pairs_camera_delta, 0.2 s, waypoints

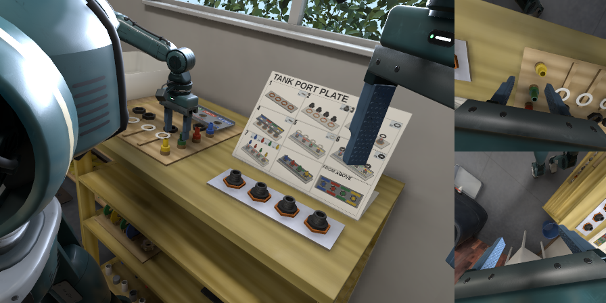R 131 29 234, -13 88 46, -20 -48 85, 110. L -150 -59 927, -13 88 46, -78 -38 50, 62. Base. Camera 1341, 13 -88 -46

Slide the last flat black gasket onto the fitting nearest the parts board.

L: position x=-45 y=-20 z=+26 rotation rx=+0.2 ry=-0.3 rz=+0.2 | base forward=+0 left=+0 turn_left=+0.0
